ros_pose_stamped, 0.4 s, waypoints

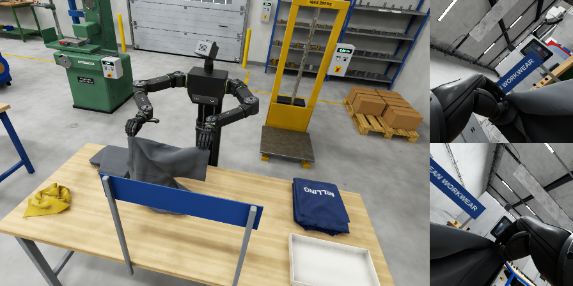R 768 -234 431, 80 -1 -60, 60 0 80, 0, tips 14 37 102, 18 49 105, 4 48 105, -11 43 103, -23 45 92. L 769 122 426, 80 -2 -60, -60 1 -80, 1, tips 15 -37 102, 19 -51 105, 3 -50 105, -10 -45 102, -23 -46 92. Base. Camera 1709 324 1155, -80 -11 -58, -19 98 7
right_pose: {position: {x: 0.7683, y: -0.2343, z: 0.4309}, orientation: {x: 0.635, y: 0.629, z: 0.313, w: 0.320}}
right_gripper: {position: 0.0000}
right_thumb: {thumb_x: 0.0137, thumb_y: 0.0374, thumb_z: 0.1022}
right_index: {index_x: 0.0178, index_y: 0.0491, index_z: 0.1054}
right_middle: {middle_x: 0.0037, middle_y: 0.0483, middle_z: 0.1049}
right_ring: {ring_x: -0.0108, ring_y: 0.0428, ring_z: 0.1026}
right_little: {little_x: -0.0230, little_y: 0.0447, little_z: 0.0919}
left_pose: {position: {x: 0.7693, y: 0.1220, z: 0.4262}, orientation: {x: -0.628, y: 0.638, z: -0.318, w: 0.311}}
left_gripper: {position: 0.0007}
left_thumb: {thumb_x: 0.0150, thumb_y: -0.0370, thumb_z: 0.1019}
left_index: {index_x: 0.0185, index_y: -0.0511, index_z: 0.1054}
left_middle: {middle_x: 0.0031, middle_y: -0.0496, middle_z: 0.1054}
left_ring: {ring_x: -0.0104, ring_y: -0.0448, ring_z: 0.1024}
left_little: {little_x: -0.0227, little_y: -0.0460, little_z: 0.0920}
base: {forward: 0.0000, left: 0.0000, turn_left: 0.000}

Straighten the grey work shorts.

right_pose: {position: {x: 0.7765, y: -0.2342, z: 0.4424}, orientation: {x: 0.632, y: 0.624, z: 0.323, w: 0.327}}
right_thumb: {thumb_x: 0.0148, thumb_y: 0.0523, thumb_z: 0.0952}
right_index: {index_x: 0.0169, index_y: 0.0365, index_z: 0.1004}
right_middle: {middle_x: 0.0040, middle_y: 0.0420, middle_z: 0.1019}
right_ring: {ring_x: -0.0108, ring_y: 0.0427, ring_z: 0.1025}
right_little: {little_x: -0.0229, little_y: 0.0440, little_z: 0.0919}
left_pose: {position: {x: 0.7784, y: 0.1225, z: 0.4365}, orientation: {x: -0.624, y: 0.634, z: -0.326, w: 0.321}}
left_gripper: {position: 0.0000}
left_thumb: {thumb_x: 0.0150, thumb_y: -0.0513, thumb_z: 0.0952}
left_index: {index_x: 0.0173, index_y: -0.0380, index_z: 0.1004}
left_middle: {middle_x: 0.0035, middle_y: -0.0426, middle_z: 0.1022}
left_ring: {ring_x: -0.0100, ring_y: -0.0451, ring_z: 0.1019}
